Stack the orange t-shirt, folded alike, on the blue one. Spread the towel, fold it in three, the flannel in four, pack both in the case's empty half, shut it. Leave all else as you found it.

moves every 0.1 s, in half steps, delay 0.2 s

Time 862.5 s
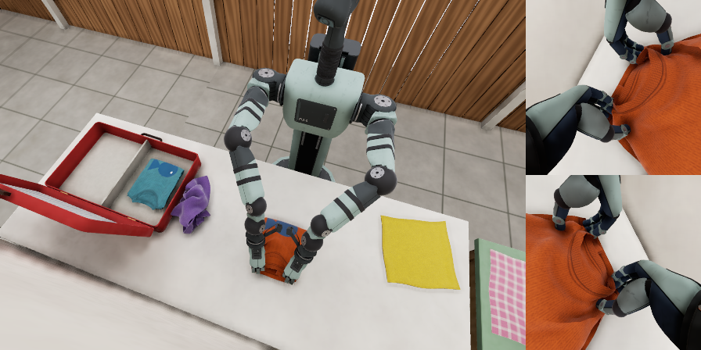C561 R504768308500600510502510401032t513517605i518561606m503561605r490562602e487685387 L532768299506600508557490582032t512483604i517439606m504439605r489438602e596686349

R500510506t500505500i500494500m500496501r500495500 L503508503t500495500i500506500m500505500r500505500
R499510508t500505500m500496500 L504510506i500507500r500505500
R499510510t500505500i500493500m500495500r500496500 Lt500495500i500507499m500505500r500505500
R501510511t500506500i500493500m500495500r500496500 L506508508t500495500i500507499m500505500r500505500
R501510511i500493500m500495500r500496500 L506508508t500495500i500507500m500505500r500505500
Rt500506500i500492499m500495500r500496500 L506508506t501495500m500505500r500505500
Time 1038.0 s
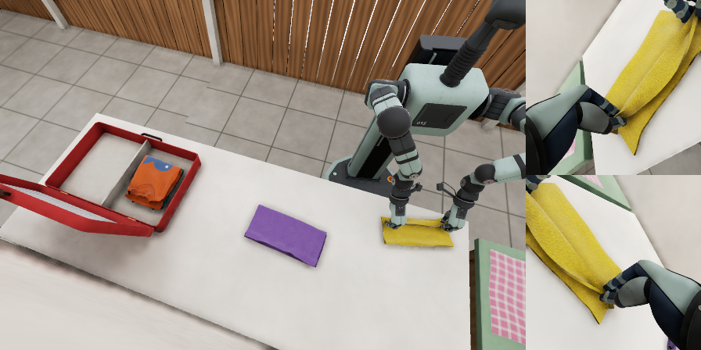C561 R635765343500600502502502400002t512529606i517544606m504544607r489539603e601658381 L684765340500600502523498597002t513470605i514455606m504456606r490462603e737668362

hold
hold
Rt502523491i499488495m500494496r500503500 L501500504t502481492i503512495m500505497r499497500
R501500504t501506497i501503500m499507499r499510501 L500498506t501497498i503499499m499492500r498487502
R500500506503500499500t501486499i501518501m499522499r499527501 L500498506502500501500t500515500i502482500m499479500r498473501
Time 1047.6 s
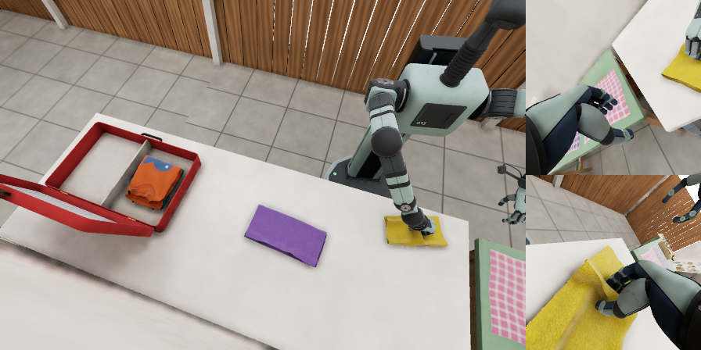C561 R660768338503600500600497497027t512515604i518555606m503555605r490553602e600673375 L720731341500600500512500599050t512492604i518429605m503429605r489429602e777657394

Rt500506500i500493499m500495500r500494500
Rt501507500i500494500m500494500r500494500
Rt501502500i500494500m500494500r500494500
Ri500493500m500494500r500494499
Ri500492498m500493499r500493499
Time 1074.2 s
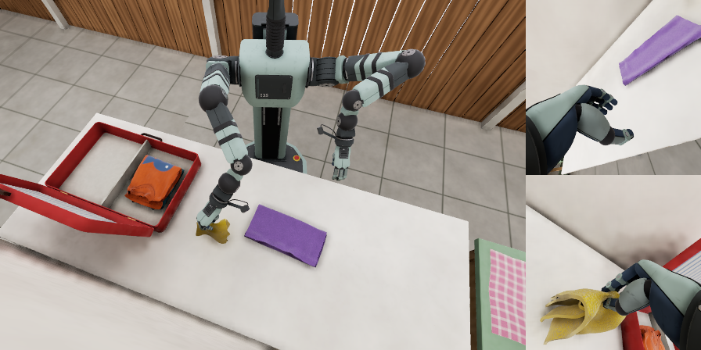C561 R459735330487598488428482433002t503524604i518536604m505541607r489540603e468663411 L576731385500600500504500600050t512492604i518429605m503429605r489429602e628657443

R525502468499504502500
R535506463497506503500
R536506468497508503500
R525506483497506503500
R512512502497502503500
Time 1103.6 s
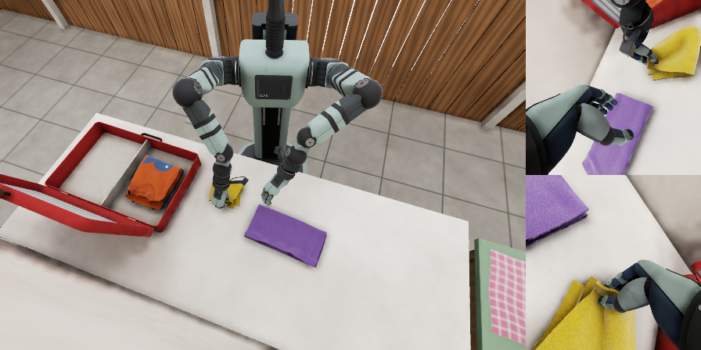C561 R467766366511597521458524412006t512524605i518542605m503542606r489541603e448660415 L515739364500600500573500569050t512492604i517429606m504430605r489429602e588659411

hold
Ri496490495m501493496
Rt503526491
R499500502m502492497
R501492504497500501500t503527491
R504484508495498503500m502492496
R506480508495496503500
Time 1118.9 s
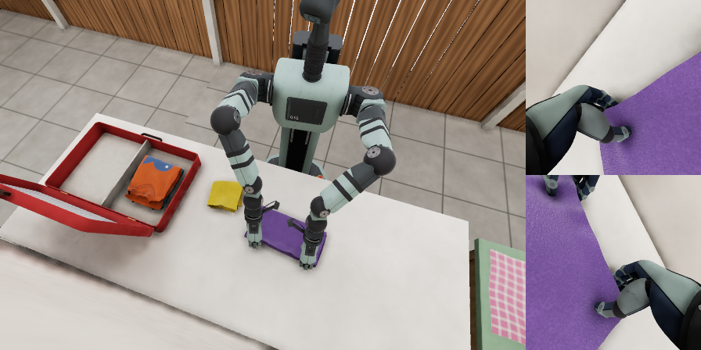C561 R501768331501599514497514401036t513513605i518562605m503562605r490562602e479664390 L545768312502599514516486598034t512485604i517438605m504439605r489438602e595677362

R501502509t500505500i500496500m500495500r500495500 L501500509t500496500i500504500m500505500r500504500
R501502509t500505500i500496500m500495500r500496500 L501500509t500496500i500504500m500505500r500504500
R499502508t500505500i500496500m500495500r500496500 L501502509t500496500i500504500m500505500r500504500
R499500508t500505500i500496500m500495500r500495500 L504502508t500496500i500504500m500505500r500504500
R499502508t500505500i500495500m500495500 L503502509t500495500i500504500m500505500r500505500
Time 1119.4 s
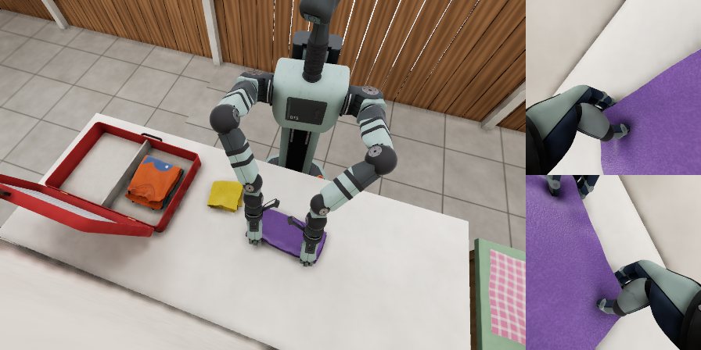C561 R501768333501599514497514401024t512519605i518557605m503555605r490555602e478663391 L545768314502599513516486598024t512481604i517443605m504445605r489444602e595676362

R501502509t500505500i500495500m500495500r500495500 L501500509t500495500i500504500m500505500r500505500
R501502511t500505500i500494500m500495500r500495500 L501502509t500495500i500504500m500506500r500505500
R501502511t500506500i500494500m500494500 L502502507t500495500i500504500m500505500r500505500
R499502508t500506500i499493500m500494500r500495500 L502502507t500495500i500504500m500506500r500505500
Rt500507499i499492499m500493499r500495500 L502502507t500494500i500505500m499506499r500505500
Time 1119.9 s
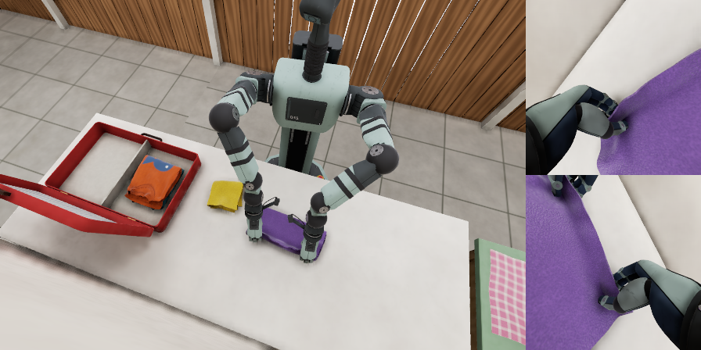C561 R501767335501599514497514401014t513524605i518553606m503549606r490548602e478662391 L546767316502599513516486598012t512476605i517449605m504452606r489451602e596676362

Rt500508499i499491499m500492499r500495500 Lt500493500i500505500m500507499r500505500
Rt500504499i500490498m500492498r500495500 Lt501492499i500506500m500507499r500505500
Rt500505499i500493498m500495498r500495500 Lt501497499i500507500m500507499r500505500
Rt501514496i499490497m501494497r500496500 Li500508498m500503498r500504500
Rt502522493i499488495m501492496 Li500508498
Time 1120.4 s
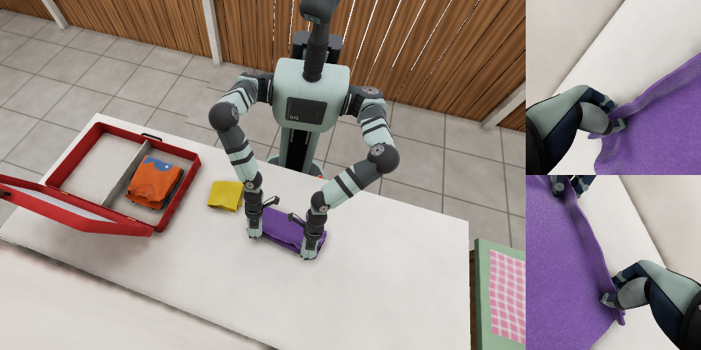C561 R501767335501599514497514401007t513525606i518547607m503544607r490542602e478662392 L546767316502599513516486598007t512474606i518453606m503456607r489458602e596675362

Rt502527490i499485494m501491495 Lt501484496m501505497
Lt502476493i499508497m501507497
Lt503471490i498512495m501509496
Ri494489495 Lt503472490
R503498505t501526490i493488495m502490495 L501496503
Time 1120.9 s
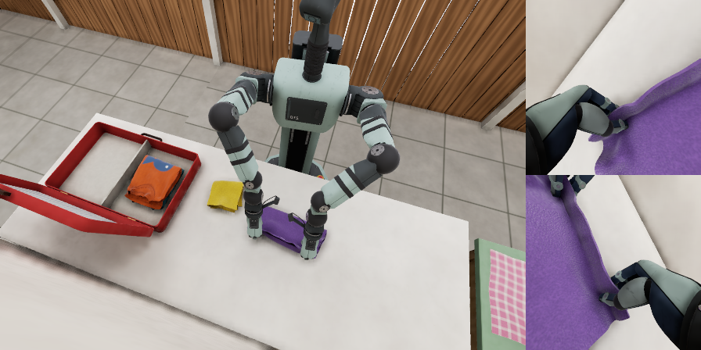C561 R501767336501599514497514401003t514528605i523543606m502544607r489539603e478662392 L546767316502599513516486598005t512475606i518457606m504458606r489460603e596675362

R504490508497500501500 L503488505498500499500
R503480509496500501500i499485494 L506480508496500501500
R504472512494500500500 L506472513493500502500
R504470514494500500500 L506468513493498502500
R504470512494500500500 L504468512494500500500
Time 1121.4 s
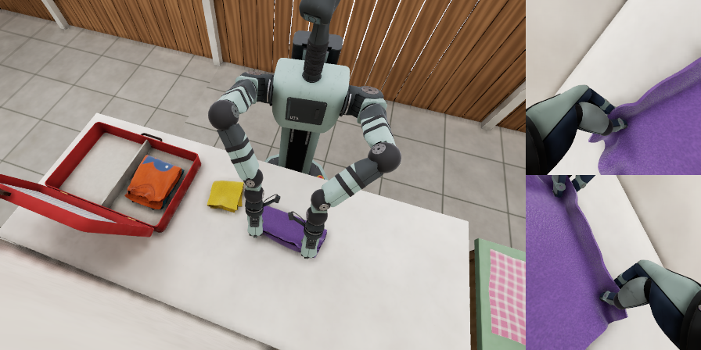C561 R501764337501599512497512401002t514529605i516545606m503543606r490538602e478658394 L546764317502599512516488598003t511474606i514458605m505458606r489460603e598672363

R503476509494500500500 L503476509496500501500
R504482508496500501500 L502482507496500501500
R503490505 L503490505
hold
R501500503
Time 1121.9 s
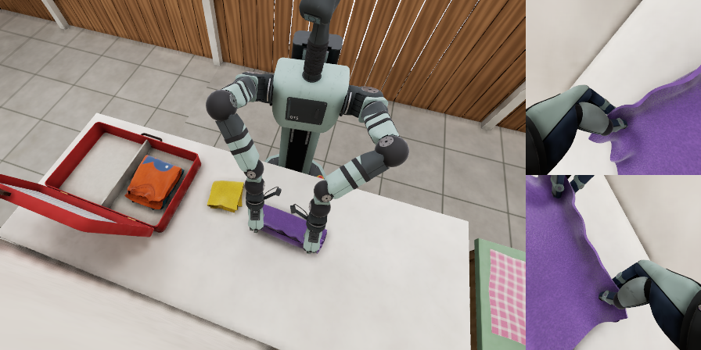C561 R502758339500600507497507400002t515529605i518545606m503543606r490538602e477654396 L547758319501600507516493599003t511474606i514458605m505458607r489460603e600667364

hold
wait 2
R503490509498500499500 L504490512
R507476517 L508476522498500499500
R510462527496500501500 L511462529496500501500
R513456532e495466528 L514456532e527470513
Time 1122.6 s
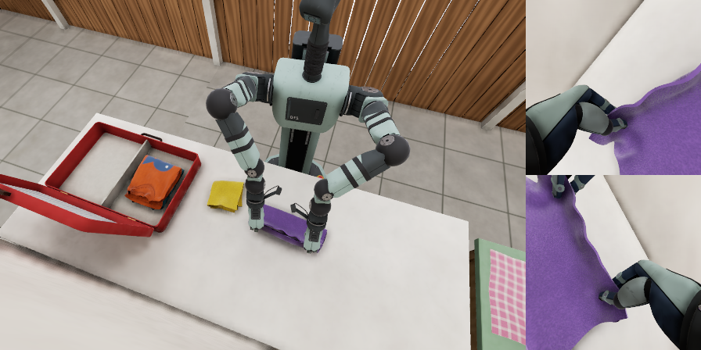C561 R503756340501600507497507400002t515529605i518545606m503543606r490538602e477651398 L548756321501600507516493599003t511474606i514458605m505458607r489460603e602665365

R511452531497500501500 L513452530497500501500e527470515
R509452528497500501500 L509452524497500501500e520468517
R508450526496500501500 L506450519496500501500e515468518
R508448526496502499500 L503448516496502499500
R507448523496506499500 L503446511496504499500
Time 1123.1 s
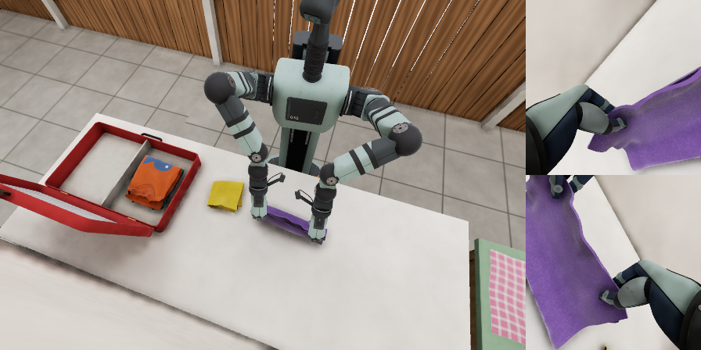C561 R505744347500600504497504400002t515529605i518545606m503543606r490538602e477642406 L550744327500600504516496599003t511474606i514458605m505458607r489460603e607657369

R505446523497510501500 L499444510496508501500
R505448523497512501500 L497446508497512501500
R506450525497512501500 L498450506497514501500
R509452528500516500500 L495452503498516499500
R511454531500520500500 L491454501500520500500
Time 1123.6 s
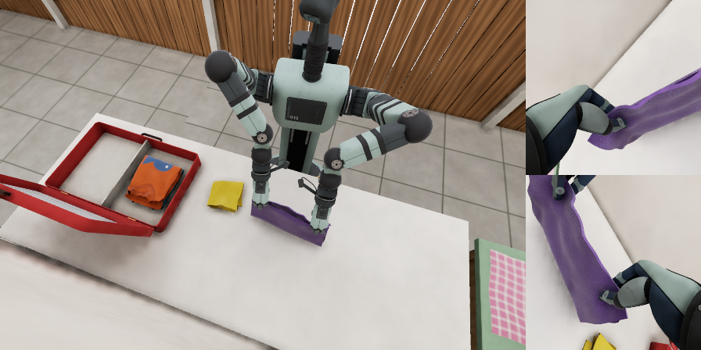C561 R507730352500600500489500401002t515529605i518545606m503543606r490538602e479632417 L550730329500600500522500597003t512474606i514458605m505458607r489460603e612650375

R513458532500524500500 L490456499500524500500
R513464532499524502500 L492464499500524500500
R511474525501520503500e522486522 L492474499500520500500
R506484519502514501500e507494511 L494482498500514500500
R503492511500508500500e501498504 L494490498500508500500
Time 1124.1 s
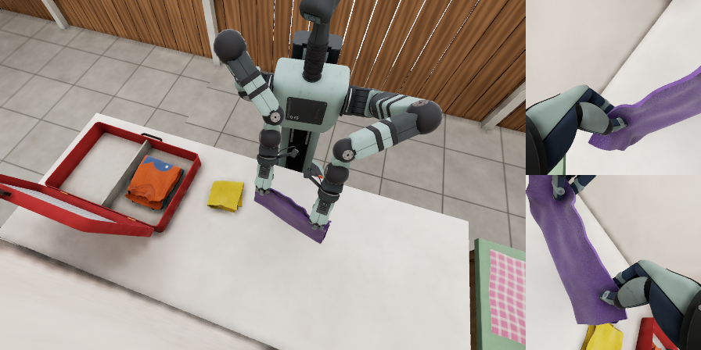C561 R510719360500600499471499404002t514529605i518545606m503543607r490538602e487626426 L548719329500600500541500591003t512473606i514457605m505458607r489460603e617647378

Re499498502
hold
R499502502
hold
hold
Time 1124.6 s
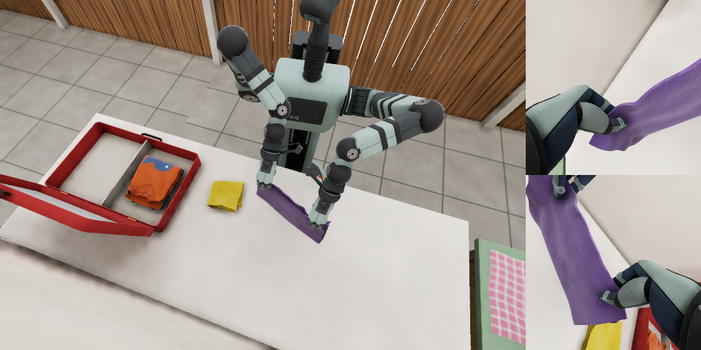C561 R511717361500600500466500406002t514529605i518545606m503543607r490538602e487625426 L547717329500600500545500589003t513473606i514457605m505458607r489461603e617646378

hold
hold
hold
hold
hold
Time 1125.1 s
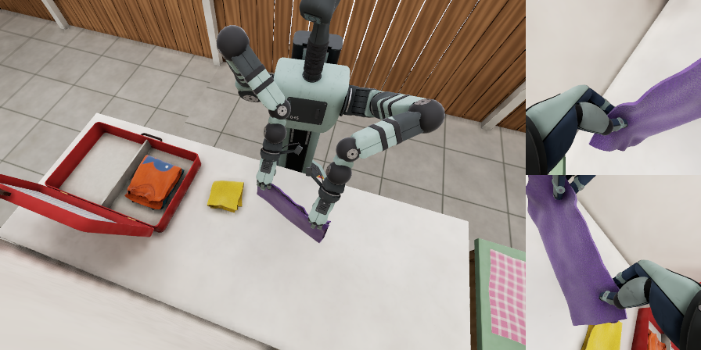C561 R511717361500600500466500406002t514529605i518545606m503543607r490538602e487625426 L547717329500600500545500589003t513473606i514457605m505458607r489461603e617646378

hold
hold
hold
hold
hold
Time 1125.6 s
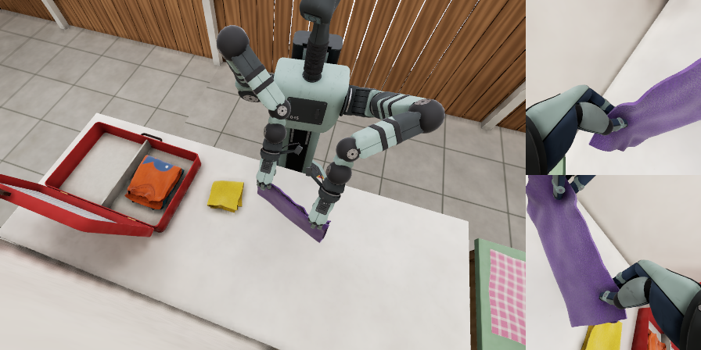C561 R511717361500600500466500406002t514529605i518545606m503543607r490538602e487625426 L547717329500600500545500589003t513473606i514457605m505458607r489461603e617646378

hold
hold
hold
hold
hold
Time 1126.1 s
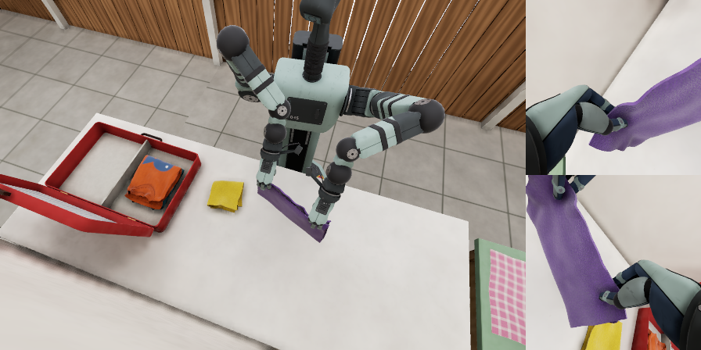C561 R511717361500600500466500406002t514529605i518545606m503543607r490538602e487625426 L547717329500600500545500589003t513473606i514457605m505458607r489461603e617646378

hold
hold
hold
hold
hold
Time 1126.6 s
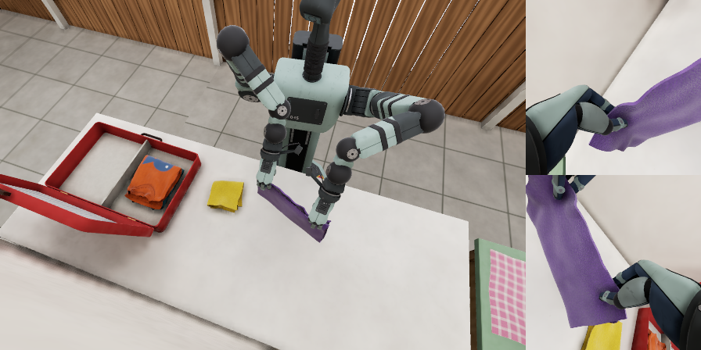C561 R511717361500600500466500406002t514529605i518545606m503543607r490538602e487625426 L547717329500600500545500589003t513473606i514457605m505458607r489461603e617646378

hold
R499494502e499492502 L501494503e505498497
R499480502e499478502 L501478503e505484497
R501464503e499464502 L499464502e503466499
R501460503e500458500 L499460502e500456500
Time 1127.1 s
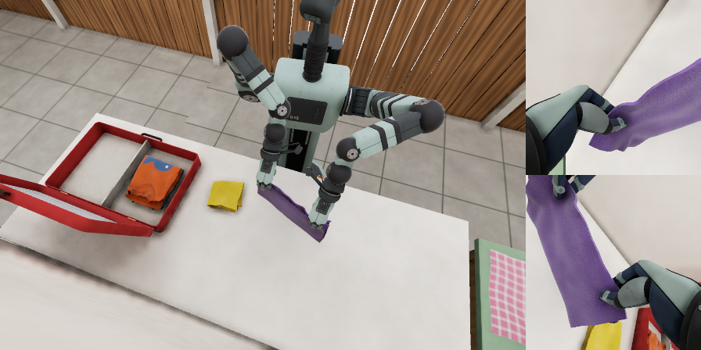C561 R511716361500600500466500406002t514529605i518545606m503543607r490538602e487624427 L547716329500600500545500589003t513473606i514457605m505458607r489461603e618645378

R499468504e500464500 L499468502e500464500
R499484502e500480500 L499482502e502480501
Re500494500 Le502494501
hold
hold
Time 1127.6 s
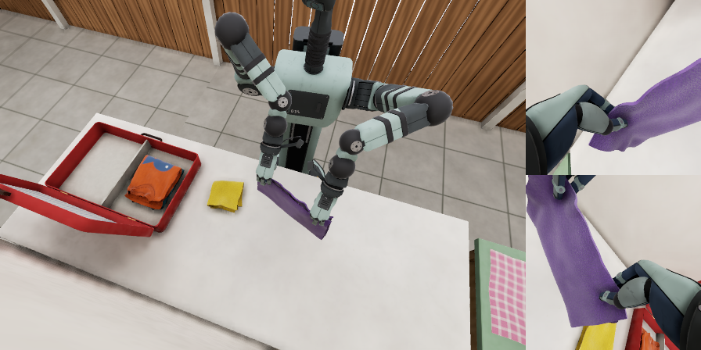C561 R511708361500600500466500406002t514529605i518545606m503543607r490538602e487617426 L547708329500600500545500589003t513473606i514457605m505458607r489461603e617638378

L501500503
hold
hold
B500498499
B502493495
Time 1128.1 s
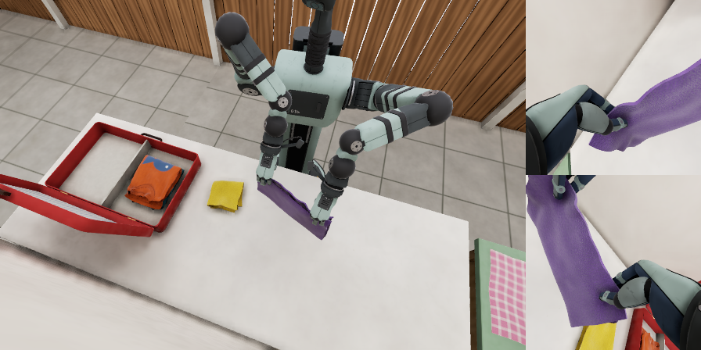C561 R511708361499600500466500406002t514529605i518545606m503543607r490538602e487617426 L547708329500600500545500589003t513473606i514457605m505458607r489461603e617638378

B504485490
B506477484
B508468478
B510461473
B511454468
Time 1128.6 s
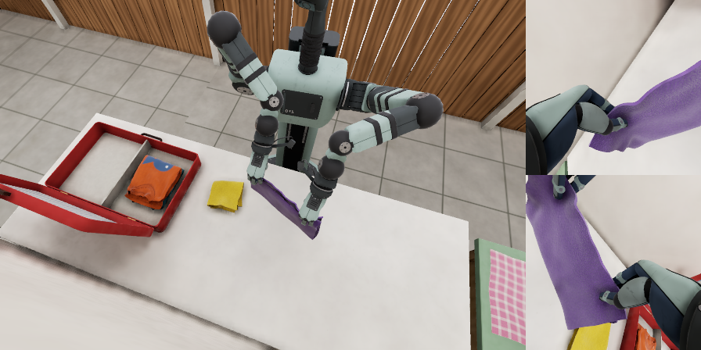C561 R498708363499600500462500407002t514529605i518545606m503543607r490538602e476617429 L533708329500600500549500587003t513473606i514457605m505458607r489461603e604638375

B512449465
B513443460
B514439457
B515435455
B515432453
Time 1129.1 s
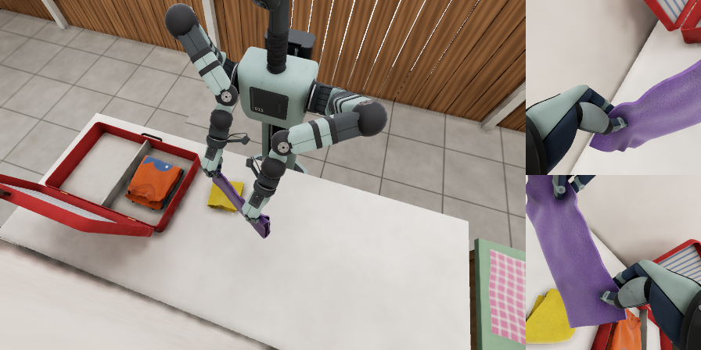C561 R457708371499600500450500413002t514529605i518545606m503543607r490538602e444617440 L487708333500600500560500580003t513473606i514457605m505458607r489461603e564638369

B515429451
B516428450
B517426449
B516429451
B515430451
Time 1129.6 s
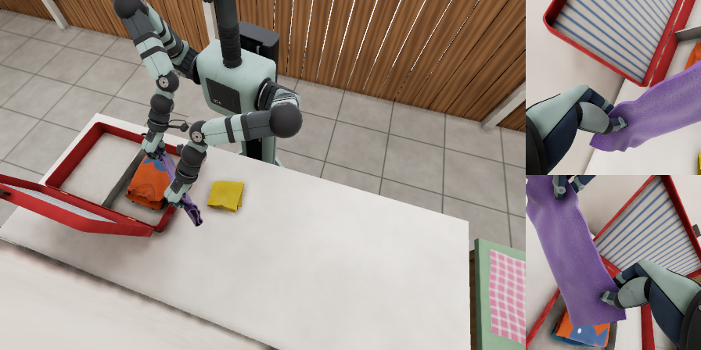C561 R404708391500600500436500424002t513529605i518545606m503543607r490538602e404617461 L427708348500600500573500568003t514473606i514457605m505458607r489461603e510638370

B515432453
B514436456
R503500503 B514440458
B513445461
B512452466
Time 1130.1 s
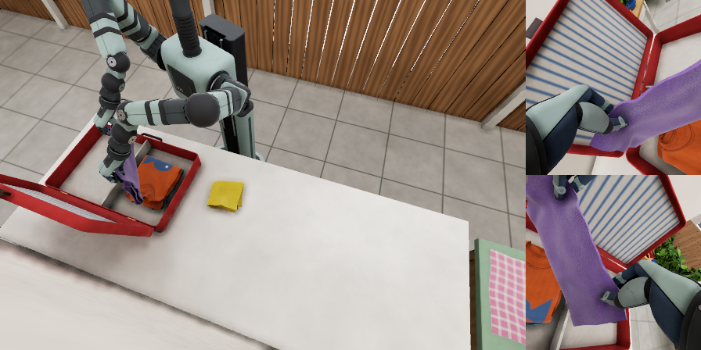C561 R359708418500600500424500435002t513529605i518545606m503543607r490538602e371617487 L374708372500600500584500555002t514473606i514457605m505459606r489461602e460638379

B510458471
B508465476
B507473481
B505480486
B503489492
